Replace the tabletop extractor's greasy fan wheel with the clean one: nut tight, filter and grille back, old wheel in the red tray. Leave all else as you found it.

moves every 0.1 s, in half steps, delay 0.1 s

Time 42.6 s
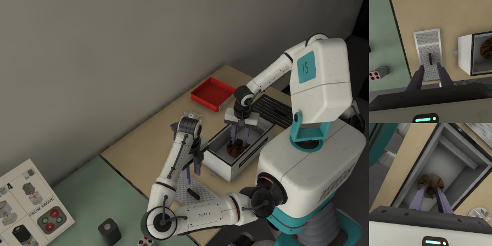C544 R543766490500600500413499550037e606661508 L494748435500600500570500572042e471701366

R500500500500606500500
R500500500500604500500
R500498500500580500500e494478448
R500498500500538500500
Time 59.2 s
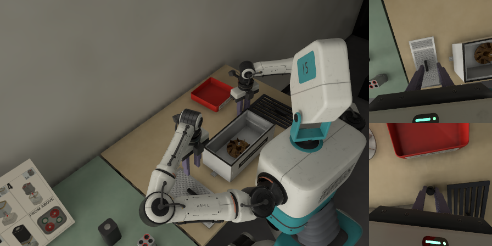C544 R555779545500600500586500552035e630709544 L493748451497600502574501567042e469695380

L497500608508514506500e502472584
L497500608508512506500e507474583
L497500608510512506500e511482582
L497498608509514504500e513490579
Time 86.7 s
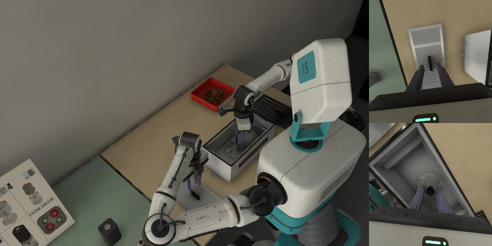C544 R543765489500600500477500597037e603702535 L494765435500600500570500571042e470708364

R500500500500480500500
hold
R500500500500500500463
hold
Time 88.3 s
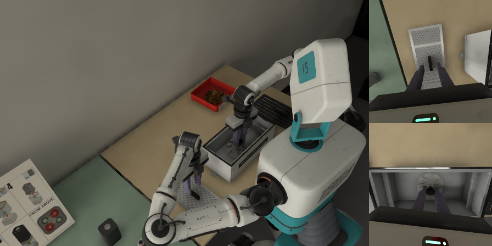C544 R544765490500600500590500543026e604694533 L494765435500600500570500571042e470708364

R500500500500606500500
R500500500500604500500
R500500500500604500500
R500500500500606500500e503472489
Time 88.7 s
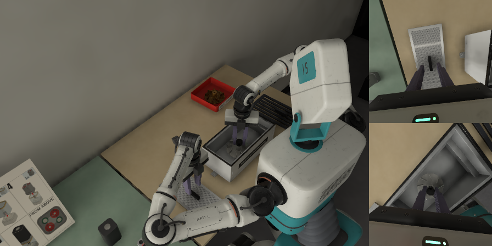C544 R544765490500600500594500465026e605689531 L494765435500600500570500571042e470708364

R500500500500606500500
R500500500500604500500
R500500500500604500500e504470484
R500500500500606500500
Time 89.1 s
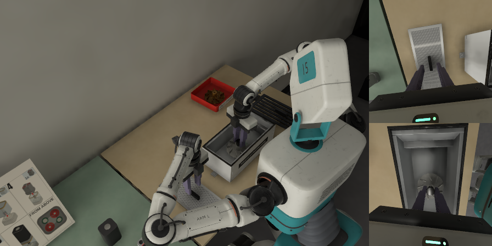C544 R544765490500600500540500408026e606683528 L494765435500600500570500571042e470708364

R500500500500606500500
R500500500500604500500
R500502500500604500500e502466477
R500502500500606500500
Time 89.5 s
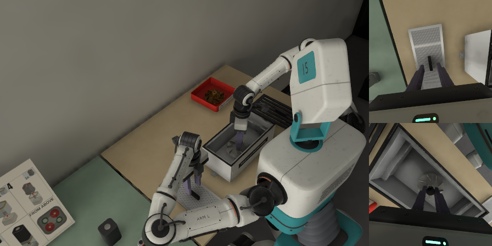C544 R544765490500600500462500408026e607676524 L494765435500600500570500571042e470708364

R500502500500606500500
R500502500500604500500
R500500500500604500500
R500502500500606500500
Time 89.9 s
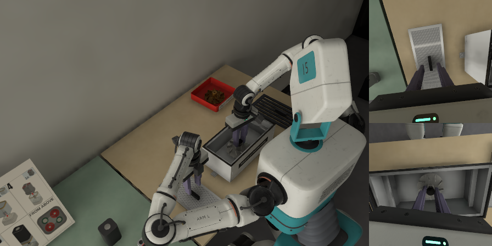C544 R544766490500600500407500463026e607669518 L494765435500600500570500571042e470708364

R500502500500606500500e498464459
R500502500500604500500
R500502500500604500500
R500502500500604500500
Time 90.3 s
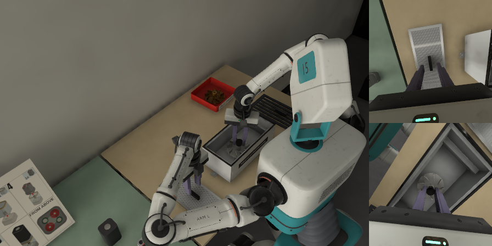C544 R544766490500600499409500542026e607662510 L494765435500600500570500571042e470708364

R500502500500604500500
R500502500500604500500
R500502500500598500500e491472440
R500502500500560500500
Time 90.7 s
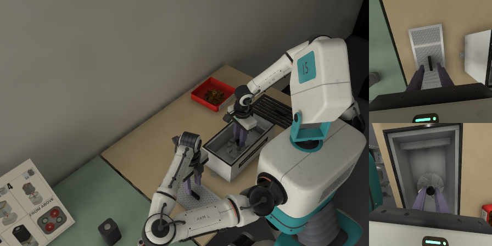C544 R543766490500600500465500594026e605656498 L494765435500600500570500571042e470708364

R500500500500520500500
hold
hold
R500500500500500500511
hold
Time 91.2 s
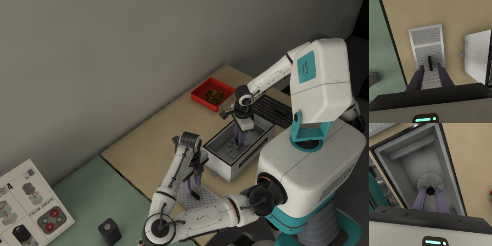C544 R543766490499600500473500596026e605655496 L494765435500600500570500571042e470708364

hold
hold
R500500500500492500500
R500502500500454500500
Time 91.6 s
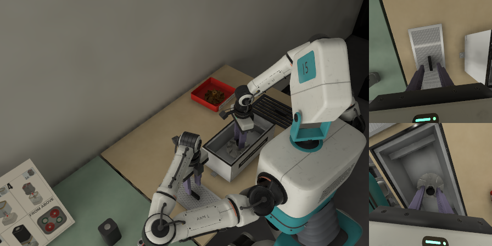C544 R544766490500600500471500596037e605655497 L494765435500600500570499571042e470708364

R500502500500416500500
R500500500500398500500
R500498500500396500500
R500500500500396500500
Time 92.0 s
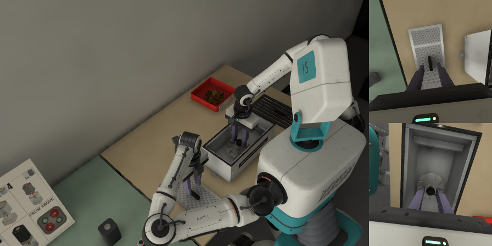C544 R544766490500600499416500554037e606660507 L494765435500600500570499571042e470708364

R500500500500396500500
R500500500500396500500
R500500500501396502500
R500500500501396502500
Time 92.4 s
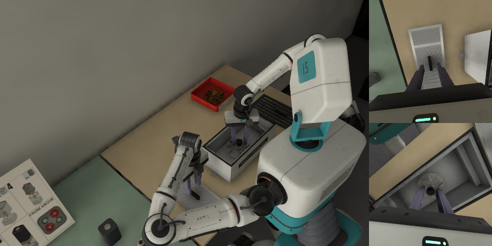C544 R544766490500600500403500477037e607667517 L494765435500600500570499571042e470708364

R500500500500396500500
R500502500500394500500
R500502500500394500500e498530523
R500500500500396500500
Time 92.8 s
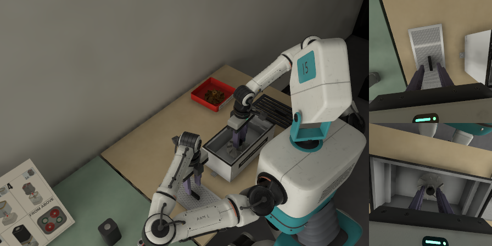C544 R544766490500600499449500414037e607675523 L494765435500600500570499571042e470708364

R500500500500396500500
R500500500500396500500
R500500500500396500500
R500500500500396500500e495524512
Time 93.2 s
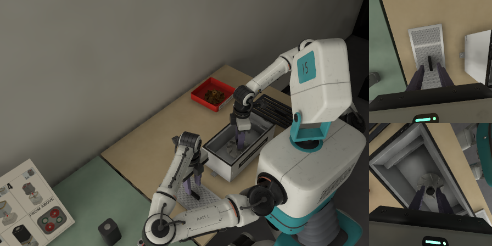C544 R544766490500600500526500404037e606682528 L494765435500600500570499571042e470708364

R500502500500394500500
R500500500500394500500
R500500500500396500500
R500500500500396500500
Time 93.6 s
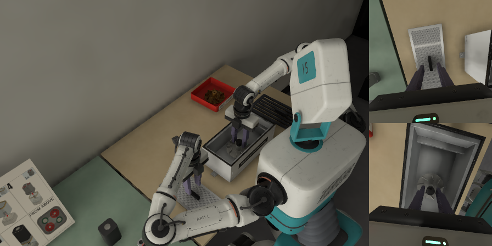C544 R543766490500600500588500452037e605688531 L494765435500600500570499571042e470708364

R500500500500396500500e496520507
R500500500500396500500
R500500500500394500500
R500502500500394500500
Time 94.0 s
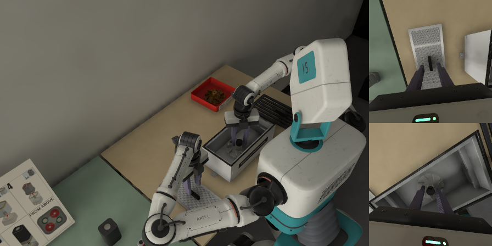C544 R544766490500600500595500530037e605693533 L494765435500600500570499571042e470708364

R500500500502396499500e495520505
R500500500502396499500
R499500498500394500500e497514503
R500502500500394500500
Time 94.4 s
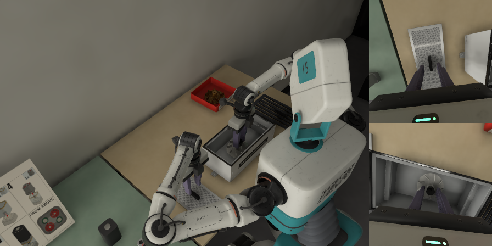C544 R543766490500600500545500589037e604698534 L494765435500600500570499571042e470708364

R500500500500396500500
R500500500500396500500
R500500500500402500500
R500500500502440499500
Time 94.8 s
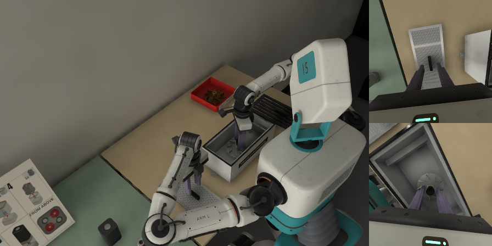C544 R544766490500600499469500595037e603703535 L494765435500600500570499571042e470708364

R500500500502480499500
R500500500500496500500
R500500500500500500463
hold
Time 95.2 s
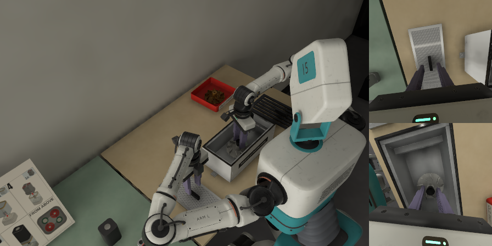C544 R544766490500600500460500592037e603703535 L494765435500600500570500571042e470708364

hold
hold
hold
hold
R500500500500508500500
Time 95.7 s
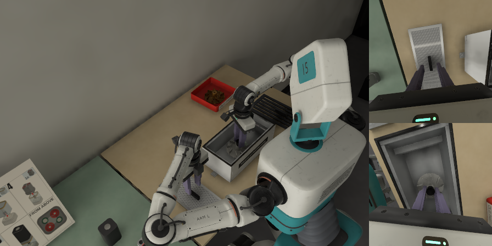C544 R543766489500600500461500592027e603703535 L494765435500600500570500571042e470708364

R500500500500544500500e504486499
R500500500500584500500
R500500500500602500500
R500500500500604500500
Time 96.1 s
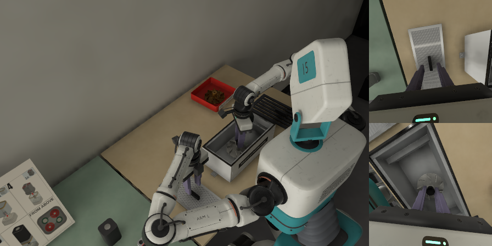C544 R543766490500600500503500600027e603700535 L494765435500600500570500571042e470708364

R500500500500604500500e505478495
R500500500500606500500
R500500500500606500500
R500500500500604500500e505476495
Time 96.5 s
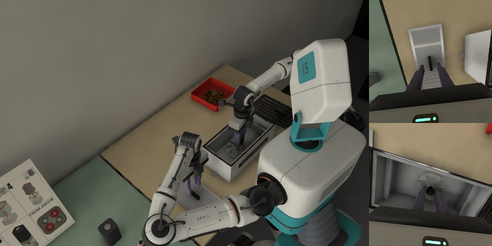C544 R543766490500600500574500567027e604696534 L494765435500600500570500571042e470708364

R500500500500604500500
R500500500500606500500
R500500500500606500500
R500500500500604500500e503472489
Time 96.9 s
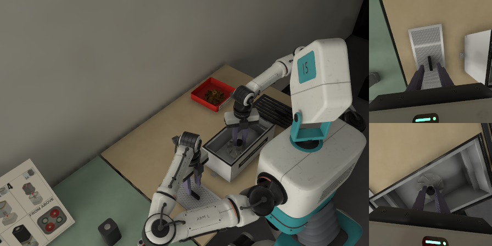C544 R544766490500600500600500494027e605691532 L494765435500600500570500571042e470708364

R500500500500604500500
R500500500500606500500
R500500500500606500500
R499500498500606500500e502470483
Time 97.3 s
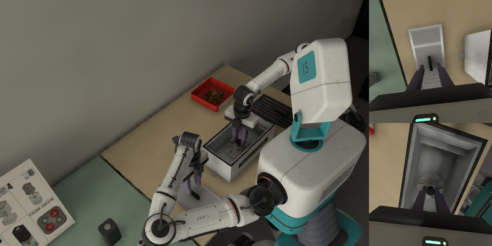C544 R544766490500600500565500424027e606685530 L494765435500600500570500571042e470708364

R500500500500604500500
R500500500500604500500
R500500500500606500500
R500502500500606500500e502466475
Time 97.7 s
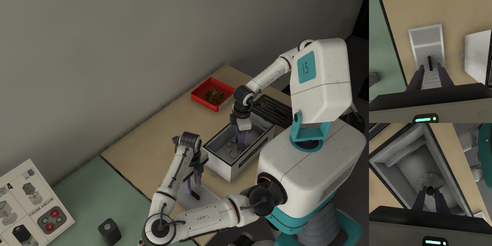C544 R544766490500600500491500400027e607679526 L494765435500600500570500571042e470708364

R498500501500604500500
R500500500500604500500
R500500500500606500500
R500500500500606500500
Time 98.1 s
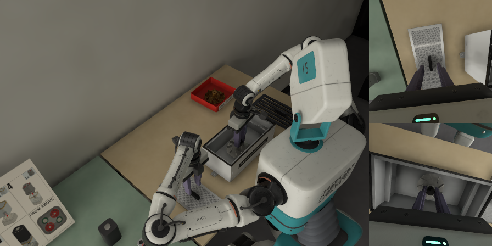C544 R544766489500600500422500437027e607671520 L494765435500600500570500571042e470708364

R500502500500604500500
R500502500500604500500e498464459
R500502500500604500500
R500502500500604500500
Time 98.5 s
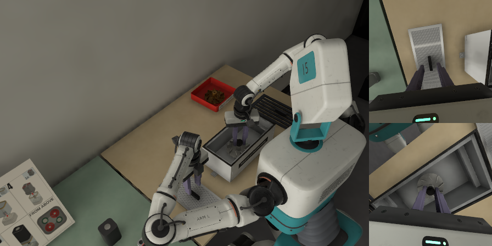C544 R544766489500600500401500513027e607664512 L494765435500600500570500571042e470708364

R500502500500606500500
R500502500500606500500
R500502500500604500500
R500502500500596500500e491472440
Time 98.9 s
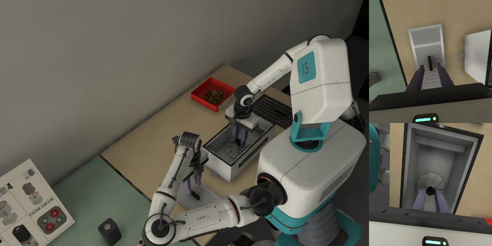C544 R543766490499600500440500580027e606657502 L494765435500600500570500571042e470708364

R500502500500560500500
hold
R500500500500502500500
hold
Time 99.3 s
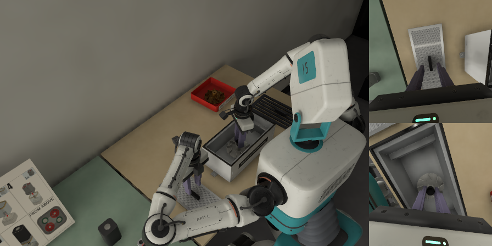C544 R543766490499600500473500596027e605655496 L494765435500600500570500571042e470708364

R500500500500500500510
hold
hold
hold
hold
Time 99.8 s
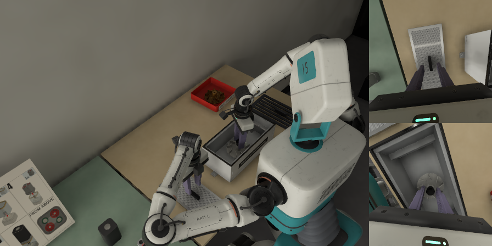C544 R543766490499600500473500596037e605655496 L494765435500600500570500571042e470708364

hold
R500500500500492500500
R500500500500454500500
R500500500500416500500
R500500500500400500500
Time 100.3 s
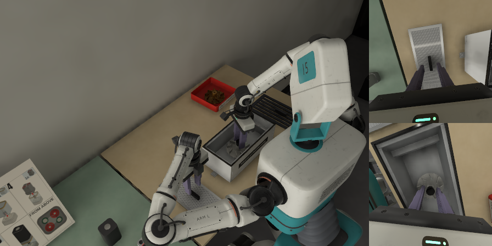C544 R543766489499600500451500587037e606657501 L494765435500600500570499571042e470708364

R500500500500396500500
R500500500500394500500
R500500500500396500500
R500500500500396500500
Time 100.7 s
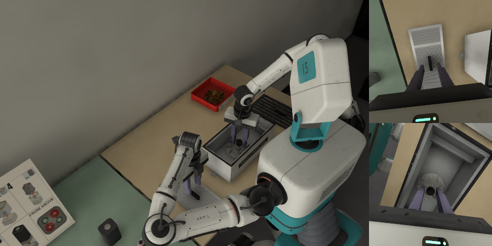C544 R544766490500600499403500526037e607664512 L494765435500600500570499571042e470708364

R500500500500396500500
R500502500500396500500
R500502500500396500500
R500500500501396502500e500528525
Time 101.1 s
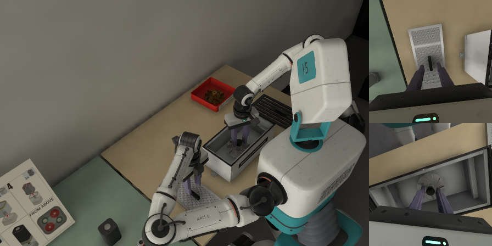C544 R544766490500600500414500449037e607672521 L494765435500600500570499571042e470708364

R500500500501394502500
R500500500500394500500
R500500500500396500500
R500500500500396500500
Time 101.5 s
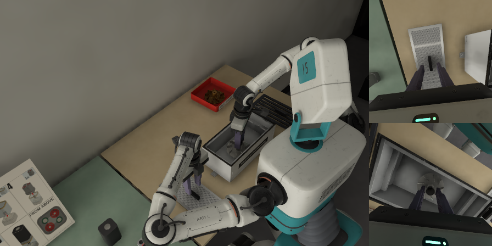C544 R543766490500600500477500403037e606679526 L494765435500600500570499571042e470708364

R500502500500396500500e496526516
R500502500500396500500
R500500500500394500500
R500500500500394500500
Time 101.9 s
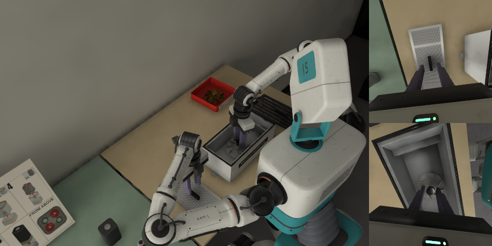C544 R544766489500600500554500416037e606685530 L494765435500600500570499571042e470708364

R500500500500396500500e496522509
R500500500500396500500
R500500500500396500500
R500500500502396499500
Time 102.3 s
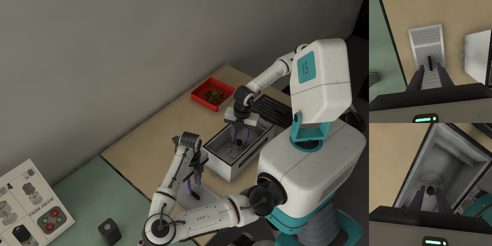C544 R544766490500600500598500480037e605691532 L494765435500600500570499571042e470708364

R500500500502394499500e495518505
R500500500500394500500
R500500500500396500500
R500502500500396500500
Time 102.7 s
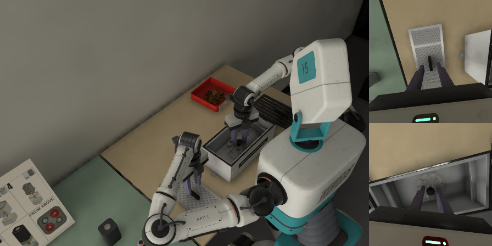C544 R543766490499600500582500557037e605696534 L494765435500600500570499571042e470708364

R500500500500394500500e495518503
R500500500502394499500
R500500500502396499500
R500502500500396500500
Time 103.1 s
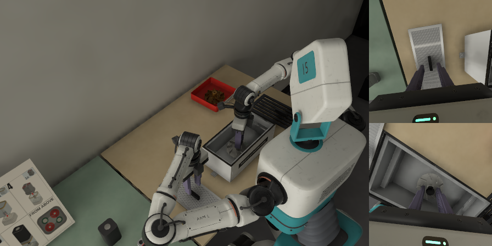C544 R544766489499600500516500599037e604700535 L494765435500600500570499571042e470708364

R500500500500402500500
R500500500500440500500e498502499
R500500500502480499500
R500500500
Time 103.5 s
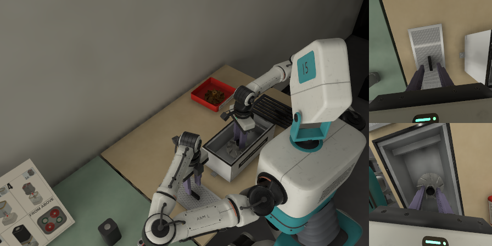C544 R543766490500600500461500592037e603702535 L494765435500600500570500571042e470708364

R500500500500500500463
R500500500
hold
hold
hold
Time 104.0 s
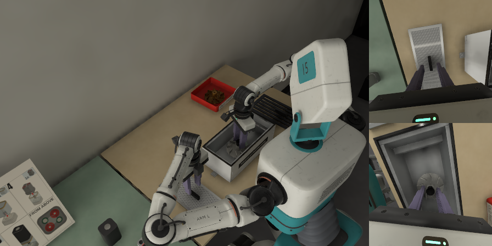C544 R543766489500600500461500592027e603702535 L494765435500600500570499571042e470708364

hold
R500500500500508500500
R500500500500544500500
R500500500500584500500
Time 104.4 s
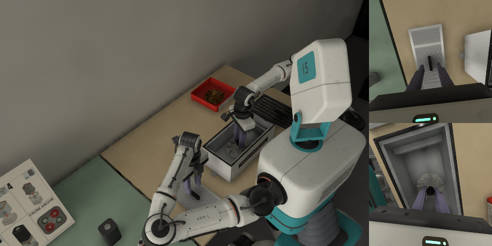C544 R543766489500600500467500594027e603701535 L494765435500600500570500571042e470708364

R500500500500602500500
R500500500500604500500
R500500500500604500500e503478495
R500500500500606500500
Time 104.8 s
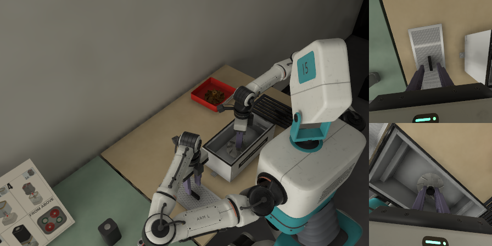C544 R543766490500600500541500591027e604698534 L494765435500600500570500571042e470708364

R500500500500606500500
R500500500500604500500e504476493
R500500500500604500500
R500500500500606500500
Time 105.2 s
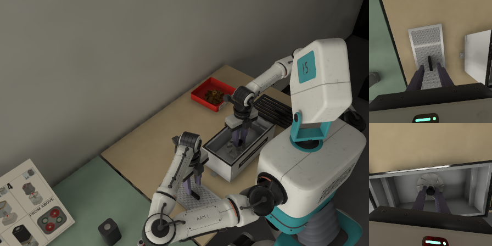C544 R544766490500600500594500534027e605693533 L494765435500600500570500571042e470708364

R500500500500606500500
R500500500500604500500e506472490
R500500500500604500500
R500500500500606500500
